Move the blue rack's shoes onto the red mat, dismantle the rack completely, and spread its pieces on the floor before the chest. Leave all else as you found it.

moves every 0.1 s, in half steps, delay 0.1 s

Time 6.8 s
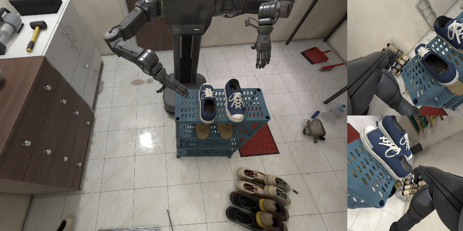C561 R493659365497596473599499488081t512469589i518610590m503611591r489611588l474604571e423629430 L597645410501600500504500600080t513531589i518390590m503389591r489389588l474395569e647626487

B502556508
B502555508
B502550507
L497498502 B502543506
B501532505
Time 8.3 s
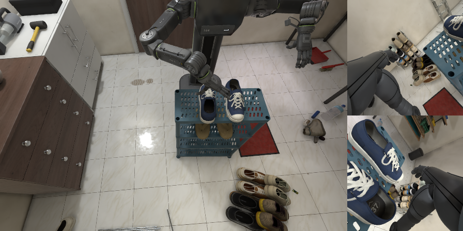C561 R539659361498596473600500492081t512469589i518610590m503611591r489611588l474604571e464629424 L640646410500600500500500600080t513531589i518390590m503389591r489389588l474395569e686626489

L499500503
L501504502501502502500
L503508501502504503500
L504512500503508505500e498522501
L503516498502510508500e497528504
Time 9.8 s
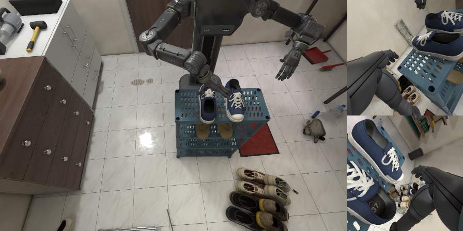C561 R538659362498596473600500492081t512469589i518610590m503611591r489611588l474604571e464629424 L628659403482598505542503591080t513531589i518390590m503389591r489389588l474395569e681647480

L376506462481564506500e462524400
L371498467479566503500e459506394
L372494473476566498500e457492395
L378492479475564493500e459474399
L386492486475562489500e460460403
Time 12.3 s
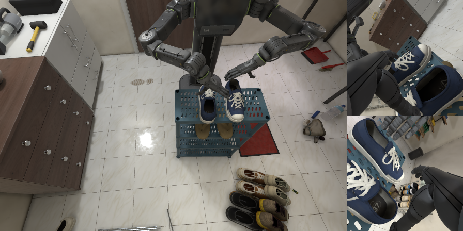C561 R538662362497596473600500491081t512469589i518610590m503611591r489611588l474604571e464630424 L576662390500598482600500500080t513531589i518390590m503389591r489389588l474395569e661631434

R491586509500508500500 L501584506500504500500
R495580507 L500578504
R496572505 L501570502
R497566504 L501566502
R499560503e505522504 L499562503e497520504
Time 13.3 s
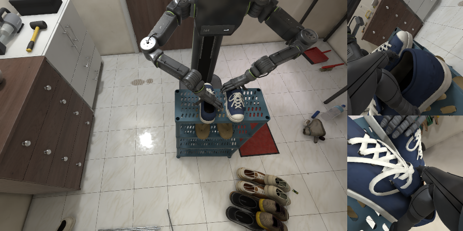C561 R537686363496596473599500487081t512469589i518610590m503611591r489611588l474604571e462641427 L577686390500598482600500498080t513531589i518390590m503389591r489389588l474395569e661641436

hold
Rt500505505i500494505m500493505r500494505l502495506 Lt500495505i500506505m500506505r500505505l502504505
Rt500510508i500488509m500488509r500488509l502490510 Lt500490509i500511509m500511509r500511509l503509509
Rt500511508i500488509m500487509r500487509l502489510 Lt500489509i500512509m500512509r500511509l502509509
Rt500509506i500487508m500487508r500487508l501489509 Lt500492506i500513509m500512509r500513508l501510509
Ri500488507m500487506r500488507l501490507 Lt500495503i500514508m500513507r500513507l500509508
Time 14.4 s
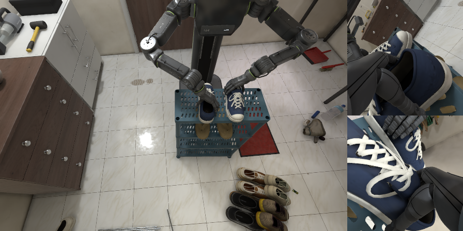C561 R537686363496596473599500487081t513486601i517591603m503584605r489583602l476581589e462641427 L576686390500598482600500498080t513514601i518418605m503418605r489417602l477418589e661641436

Rt500512503i500503499m500503500l500494503 L501498502t500489503m500500501r500507500l500503501
Rt500505501i500502499m500499500r500504500l500495502 Lt500493502i500508502m500501500r500501500l500503501
Rt501513502i500494502m500494500r500499500l500505498 Lt501475504i500518503m500506499r500502500
Rt501527502i500486504m500489500r500497501 Lt501461503i500525503m500513499r501506501l500502501
Rt502540499i499480505m500487500r500495501 Lt501457501i500521501m500515499r501508501l499500500
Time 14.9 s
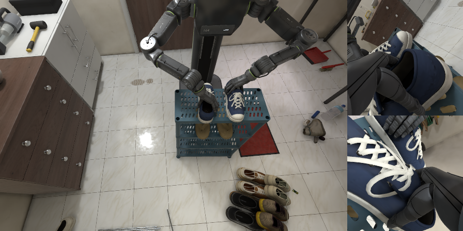C561 R536686363496596473599500487080t512496604i518592602m503584605r489584602l476580590e462641428 L577686390500598482600500497076t514508604i517419606m503420605r489420602l477424591e661641437

Rm500486500r500495501 Lt500460499i500521499m500519497r501509501l499503501
R501490502t502542494i499479504m501477498l500498501 L499494503t500459499i500522499l499504501
R501474502r501494501 L499484503r500508500
R504456511i500479504 L501472502m501518498l500502501
R508440527t501541495l500498501 L501464502t498457499i500521499m501517498
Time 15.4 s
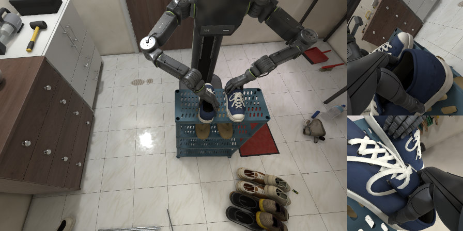C561 R537684363496596474599500487073t513499605i517585605m503584605r489584603l476582589e462640427 L576684390500598482600500497073t515507604i517421606m503422605r489422603l477427592e661641436

R517440555 L498452505
R528446583 L494440510
R528462583t502543495i499482503m500480498l500498501 L492442511t496457499r501507500l501500500
R519478558 L495460507
L497480504
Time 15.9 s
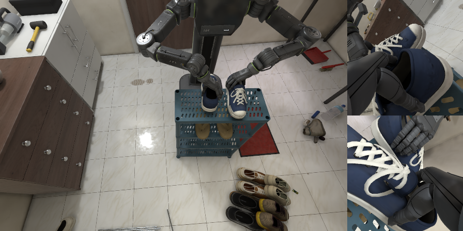C561 R541673376496596473599500486074t513498605i518585605m503583605r489583603l476580590e458636429 L576674391500598482600500498073t515507604i518421605m503422605r489422602l477426592e662637436

Rm501480498l500498501 Lt496458499
hold
R499498503502500499500
hold
B493504502
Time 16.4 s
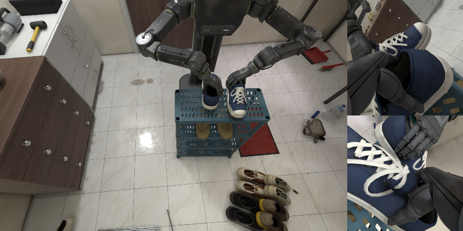C561 R542673377496596473599500487074t513497605i518585605m502582605r489583603l476579590e457636430 L576673391500598483600500498073t514507604i518421605m503421605r490422602l477426592e661637435

B482510506
Rt500544495l501498501 B470517510
B460522513
Lt496458499l501501500 B452526515
R502496503 B448528516
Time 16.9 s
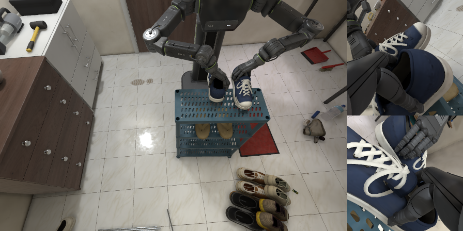C561 R554673392497596473599500490074t513497605i518585606m502582605r489583603l477578590e466636439 L588673407500598483600500501073t514507604i518421605m503421605r490422602l477426592e670636451

L499498503497500499500 B448528516
B452526516
Ri498483503m502481499 B458522514
B468517511
B479512507
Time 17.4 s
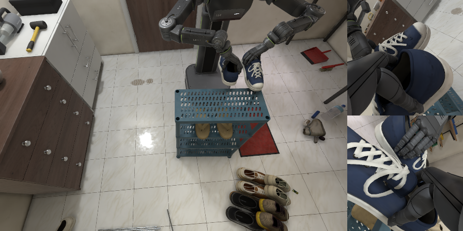C561 R573673417498596473600500495074t513497605i518585605m503582605r489582603l477578591e484636461 L606673434501598482600500506073t513507604i518421605m504421605r490422602l477426592e687636484

L495500496
B499506500
B500514500
B499524500
B499533500
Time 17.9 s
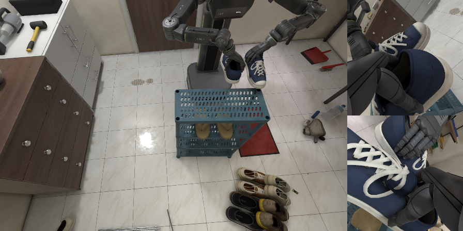C561 R580674421500596474600499496075t512496605i518586605m503582606r489582603l477578591e491636466 L612674439502598482600499508073t513507604i518421605m504421605r490422602l478425592e693637491

B498543500
B497550500
B498556500
Lt498459500 B498561500
B497564500
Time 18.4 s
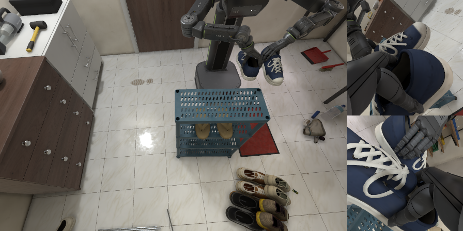C561 R607673426499596473600500496075t512496605i518586605m503582606r489582603l477578591e515636469 L639673443502598482600499508073t513507604i518421605m504421605r490422602l478425592e717637495

B497566500
Ri498484503r500497500l499498501 B497566501
B497565501
B497562500
Rr501497500l500499500 B497557500
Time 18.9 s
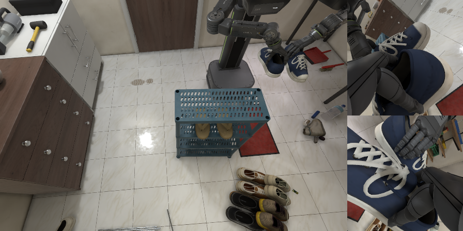C561 R643673431499596473600500497075t512496605i517586605m503582606r489582603l476578591e550636474 L676673449502598482600500508073t513507604i518421605m504421605r490422602l478426592e753637501

B498551500
B498544500
B498535500
Rr501496500l501501500 B499526500
B500516500
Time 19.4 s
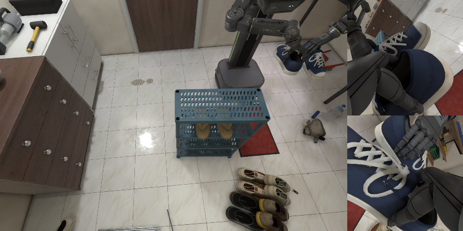C561 R668673435499596473600500496075t513496605i517586605m503581606r489582603l476577591e577636479 L700673453501598482600500508073t513507604i518421605m504421605r490422602l478426592e779637505

B500507500
Ri499484503l500498501
hold
Lt499460500i499522500l500501500
hold
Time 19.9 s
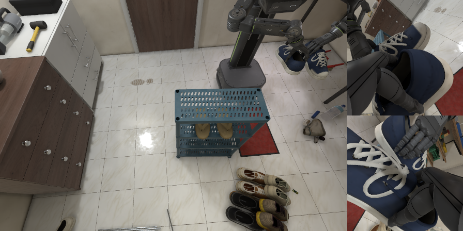C561 R670673435499596473600500496074t512496605i518585606m503582606r489582602l476578591e581636479 L702673453502598482600500508073t513507604i518421605m504421605r490422602l478426592e784637505

hold
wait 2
R499498503t501545494i498486502r500495501 L499498503
R499502503e502506499 L499502503e499506498
R499510503e502514499 L499510503e499514498
R499518503e502522499 L499518503e499522498
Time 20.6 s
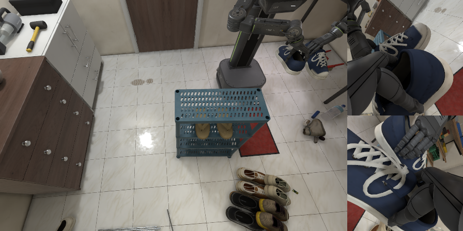C561 R670673435499596473600500497073t513497605i517584606m503582606r489582603l477578591e581636479 L703674453502598482600500508073t513507604i517421605m503421605r490422602l477426591e784637505

R499526503e502530499 L499526503e499530498
R499534503e502538499 L499534503e499538498
R499542503t499545495m502480498e502546499 L499542503e499546498
R499550503e502552499 L501550502e499552498
R501556502e502558499 L501556502e499558498
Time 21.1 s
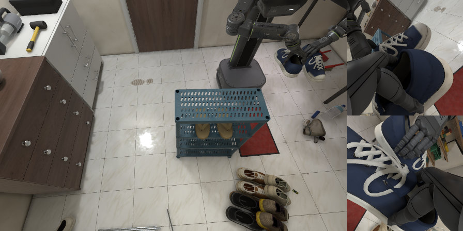C561 R670679435499596473600500496073t513497605i517584605m503582606r489582603l477578591e581643479 L703679453502598482600500508073t513507604i517421605m503421605r490422602l477426591e784643505

R501562502e502562499 L501562502e497562499
R499564503e503562501 L499564503e497562499
R499558503t498545494i500488503l499498501e503558501 L499558503e497556499
R499548503e502550499 L499548503e499550498
R500546504e502550499 L499546503e499550498
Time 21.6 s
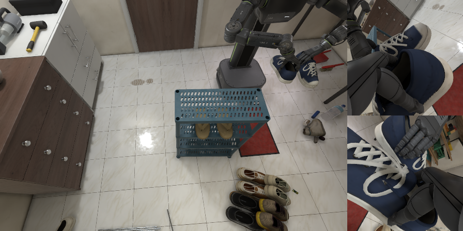C561 R670694435499596473600500496073t513498605i517585605m503582606r489582603l476578591e581656479 L703694453502598482600500508073t513507604i517421605m503421605r490422602l477426591e783656505

R500548504e502550499 L499548503e499552498
R499546503e502550499 L499548503e499552498
R499548503e502552499 L499548503e499552498
R499550503e502554499 L499550503e499554498
R499554503e502556499 L499554503t498461500l500502500e499556498
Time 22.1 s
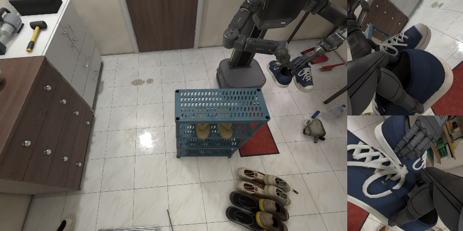C561 R670704436499596473600500496074t512497605i518586605m503582606r489582603l476578591e581666479 L703705453502598482600500508073t513507604i517421605m503421605r490422602l477426591e784667505

R501556502e502558499 L499556503e499558498
R501552502e502558499 L501552502e499556498
R501552502e502558499 L501552502l500499500e499556498
R499554503e502558499 L501554502e499558498
R499556503e502558499 L498556501e497560499
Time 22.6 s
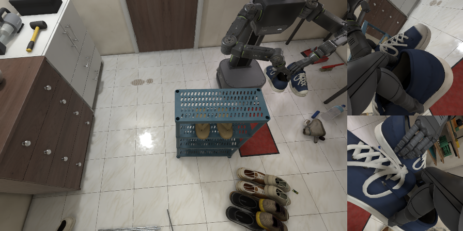C561 R670716435499596473600500496074t512497605i518586605m503582606r489582603l476578591e581678479 L703717453502598482600500508073t513507604i517421605m503421605r490422602l477426591e784679505

R498550501e502554499 L498550501l500503501e499554498
R498550501e502554499 L499550503e499554498
R499552503e502556499 L499552503e499556498
R499552503e502556499 L499552503e499558498
R501552502e502556499 L501552502e499558498
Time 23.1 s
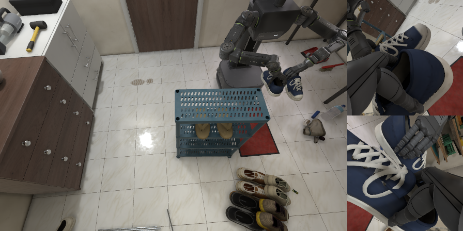C561 R670728435499596473600500496074t512497605i518586605m503582606r489582603l476578591e581690479 L703729453502598482600500508073t513507604i517421605m503421605r490422602l477426592e784691505

R501554502e502558499 L501554502e499558498
R501554502e502558499 L501554502e499558498
R499558503t500546494i498486503m502481498r502494501e502560499 L498558501e499558498
R499556503e502560499 L498556501e499558498
R499558503e502560499 L498558501t497462501i500523500m501518498e499560498
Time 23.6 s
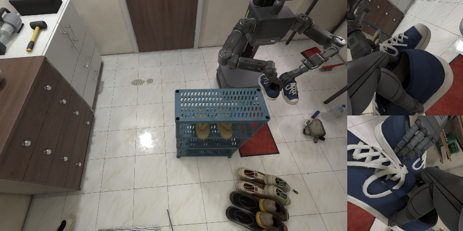C561 R670741435499596473600500496074t512497605i518586605m503582606r489582603l476578591e581703479 L703741453502598482600500508073t513507604i517421605m503421605r490422602l477426592e784703505

R499554503e502558499 L501554502e499558498
R499554503e502558499 L501554502e499558498
R501554502e502558499 L501554502e500558500
R500554500r501495501e502558499 L499554503e499558498
R500554500e502558499 L499554503e499558498
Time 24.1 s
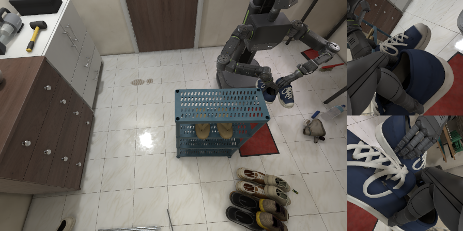C561 R670753436499596473600500497074t512497605i518586605m504582606r490582603l476578591e581715479 L703753453502598482600500508073t513508604i518421606m504422606r490422602l477426592e783716505

R499554503e502558499 L499554503e499558498
R499554503e502558499 L498554501e499558498
R499552503e502556499 L500552500e499558498
R500548500e502554499 L500548500e499554498
R501540502e502550499 L501540502e499550498
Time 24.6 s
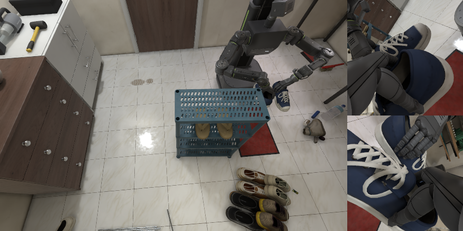C561 R670765436499596473600500497074t512497605i518586605m504582606r490582603l476578591e581727479 L703766453502598482600500508073t513508604i518421606m504422606r490422602l477426592e783728505

R501532502e502542499 L499532503e499540498
R499524503e502530499 L499524503e499530498
R498516501e502520499 L500516500e499520498
Lt498462501l501502500
hold
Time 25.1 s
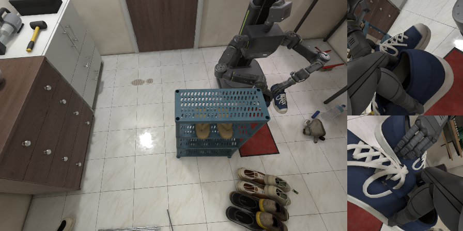C561 R670772436499596473600500497074t512497605i518586605m504582606r490582603l476578591e581735479 L703772453502598482600500508073t513508604i518421606m504422606r490422602l477426592e783736505

R501498502 L499498503
L499498503
Lt499462501i499522499m500517498l500500501
Rt501546494m501481498r500496500l500498501
Ll500502501
R499500503 L500500500
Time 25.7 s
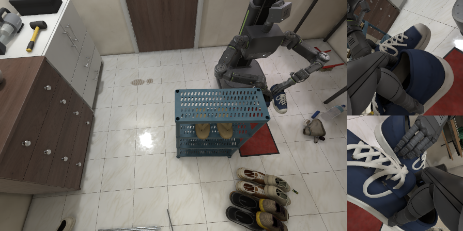C561 R670773436499596473600500496074t512497605i518586605m503582606r490582603l476578591e581736479 L703773453502598482600500508073t513507604i518421606m504422606r490422603l477426592e783736505

R499508503r500495501e500510500 L500506500l500501500e499510498
R498518501e500522500 L501518502e499522498
R500532500e502534499 L499532503e499536498
R500542500e502546499 L499544503e499546498
R501554502e502556499 L498554501e499556498
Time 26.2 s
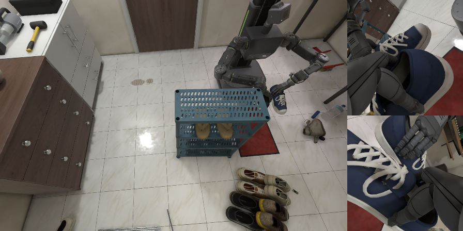C561 R670776436499596473600500496074t512497605i517586605m503582606r489582603l477578591e581739479 L703776453502598482600500508073t514508604i517421606m504422606r490422603l477426592e783740505

R499566503e501564502 L500564500e498562501
R499560503e501558502 L500558500e498558501
R501550502e500550500 L501550502e500550500
R501548502e502550499 L499550503e500550500
R501548502e502550499 L499548503e500550500
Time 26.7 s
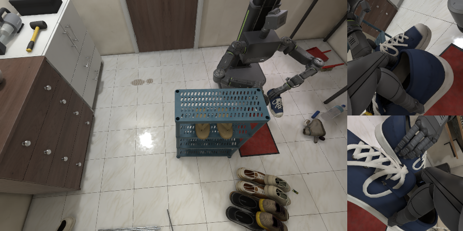C561 R670789436499596473600500496074t512497605i517586605m503582606r489582603l477578591e581751479 L703789453502598482600500508073t514508604i517421606m504422606r490422603l477426592e783751505

R498548501e500550500 L500548500t498462501l500502500e499550498
R498548501e500552500 L500548500e499552498
R498550501e500554500 L501550502e499554498
R501550502e502556499 L499550503e500556500
R501550502e502554499 L501550502t497462501l501500500e500554500
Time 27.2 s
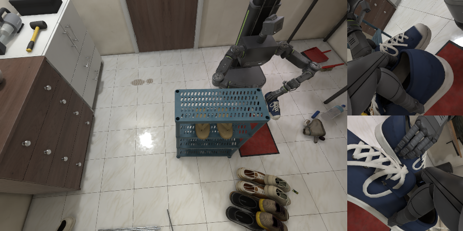C561 R670800436499596473600500497074t512497605i517586605m503582606r489582603l477578591e581762479 L703800453502598482600500508073t514508604i517421606m504422606r490422603l477427592e783762505

R501550502e502554499 L500550500e499554498
R500552500e500554500 L500552500e499554498
R500550500e500554500 L498552501l500502501e499554498
R498552501e500554500 L498552501e500554500
R499550503e500554500 L501550502e500554500
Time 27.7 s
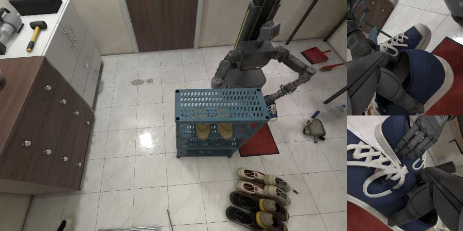C561 R670811436499596473600500496074t512497605i517586605m503582606r489582603l477578591e581773479 L703812453502598482600500508073t513508604i517421606m504422606r490422603l477426592e783774505

R499548503e500554500 L501548502e500554500
R501542502e502552499 L501542502e499552498
R500532500e501544497 L500532500e499544498
R500520500 L500520500
hold
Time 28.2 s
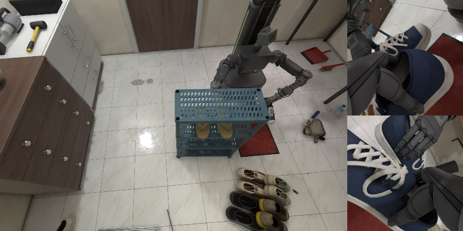C561 R670822436499596473600500497074t512497605i517586605m503582606r489582603l477578591e581784479 L703822453502598482600500508073t513508604i517421606m504422606r490422603l477427592e783785505

hold
hold
R499540510500496500500 L496538521
R498580517500494500500 L492578539
R496610525500492500500t499546494i499486503r501495501l499498501 L487608555500498500500
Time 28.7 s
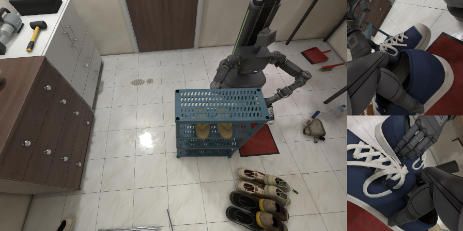C561 R670823436499596473600500497074t512497605i517586605m503582606r489582603l476578591e581786479 L703823453502598482600500508073t513508604i517421606m504422606r490422603l477427592e784787505

R495618528502492499500 L488614560
R496618530502490499500 L488614564
R496618530500490500500 L488612564
R496618530500490500500e504548519 L488614564
R495618528500492500500e507546517 L487614562
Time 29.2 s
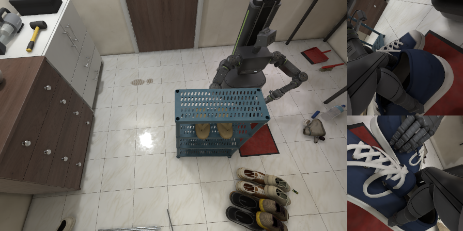C561 R669849441501596473600500504074t512497605i518586605m503582606r489582603l476578591e580798483 L700849466502598482600500509073t513508604i517421605m504422606r490422603l477427592e785798512

R495616524500492500500e512544514 L489616554500498500500l502502500
R496610521500492500500 L492614543
R498590513 L495596528
R499566507 L499572514
R499538503 L498540505
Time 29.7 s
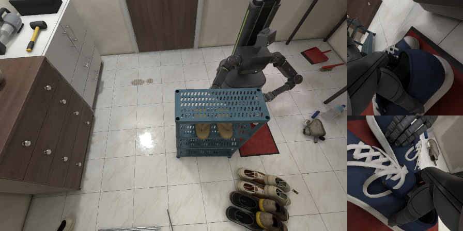C561 R668874446503596473600500509074t512497605i517586605m503582606r489582603l476578591e583807486 L698873476502598483600500510073t514508604i517421606m504422606r490422603l478427592e783809518

Rr501496500l500499500 Ll500503501
R500510504501498502500
hold
Rl500502499
R497506504
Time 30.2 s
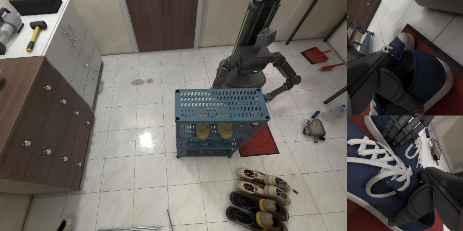C561 R669878446504597474600499510075t512497605i515587605m504582606r490582603l476576591e584809487 L698878477501598481599500510073t514508604i517422606m503422606r490422602l478426592e782811519

hold
R499508503t499524501i501493502m501490500r500498500l500501500 L500506500t498481503i500511501m500509500r500504500l500501500
R499506503t500499500i500499500m500499500r500499500l500499500 L502504499t500501500i500501500m500501500r500501500l501500500
Ri500501500m500501500r500501500l500501500 Li500499500m500499500r500499500l500499500
Rt500499500i500501500m500502500r500502500 Lt500501499i500498500m500498500r500498500
Rt501500500i500502499m500503500r500503500l500503499 Lt500501499i500498500m500498500r500498500l500498499
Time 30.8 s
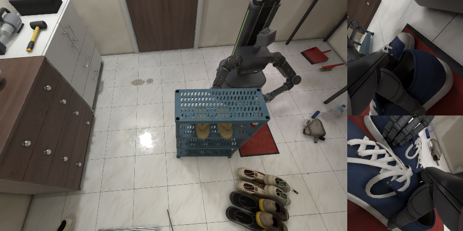C561 R669878446504597474599499510080t512493604i515588604m503583606r490582603l475577591e584809487 L698878477502598482600500510079t514512603i517420605m503420606r489421602l478425591e782811519

Rt501499500i501502499m500503500r500503500l500503499 Li500498500m500497500r500497500l500498499
R498502501498500501500t501492496i502510494m500510497r500510497l500509495 L500500500t499508495i500489497m500487498r500490499l499491496
Rt500485493i503513492m500514494r500511496l501516490 Lt499513492i500483493m500481494r500484496l497478487
Rt498487494m500512494r500510495 Lt499511493m500485494r500485496l497477485
Rt500492496i501504498m500507496r500508495l501510493 Lt499505496m500491495r500489495l499487491
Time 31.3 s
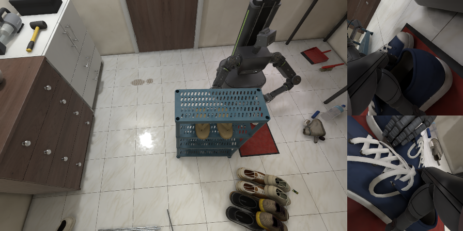C561 R668879446503596474599500510081t512483600i517599598m503595602r490593600l476588585e584810487 L698878477502598482600500510080t513521597i517406601m503405603r489408600l477412585e782811518

Rt501498499i500499501 Lt500499501m500497498l500496497
Rr500504498l500503497 Ll500498499
Lt501497502
Lt500499501
R500498500
R500496500l499503498 L500498500
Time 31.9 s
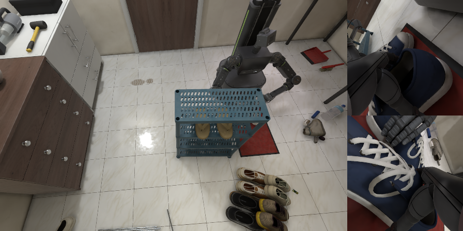C561 R668879446503596474599500510081t513479598i517600598m503599600r490600596l477594581e584810487 L698878477502598482600500510080t513521597i517401598m503400599r489400596l477404580e782811518

hold
L500496500
R501486502 L500486500
R501468502 L500468500e508482493
R500440500 L500442500
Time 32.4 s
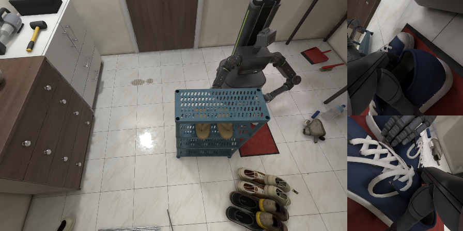C561 R668878446503596474599500510081t513479598i517600598m503599600r490600596l476597579e584809487 L698878477502598482600500510080t513521598i517401598m503400599r489400596l477404580e782811518

R500414500 L500416500
R500402500492498498500 L500408500495502503500
R498408501480496493500 L502414499483508507500
R500418500468494488500 L502428495473514513500
R500424496462492485500 L503434485463516516500
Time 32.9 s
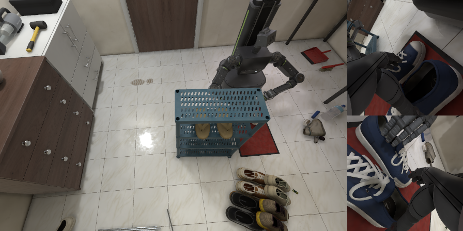C561 R669863446504596471599499511081t513479598i517600598m503599600r490600596l476597579e579803487 L698864476501598480600501509080t513521598i517401598m503400599r489400596l477404580e786804518

R502424492458492482500 L504432475460516518500
R501424486455490482500 L505428463460516518500
R504420479454490480500 L507418450458516519500
R507416471454490480500 L508408436457514517500
R510406460456490479500 L508398429459512516500
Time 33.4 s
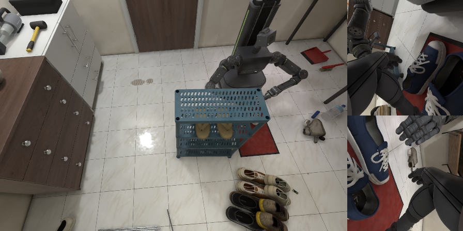C561 R669845443518580443598491519081t513479598i517600598m503599600r490600596l476597579e572800491 L698846470485587453599514494080t513521598i517401598m503400599r489400596l477404580e791798523

R510396448459490480500 L508392424462508514500
R511388441461490480500 L508388424468506513500
R511382439467490482500e501440474 L509386426472504511500
R510378437473492485500 L508382429474500507500
R509374438480494488500 L508380433478498506500e496464477
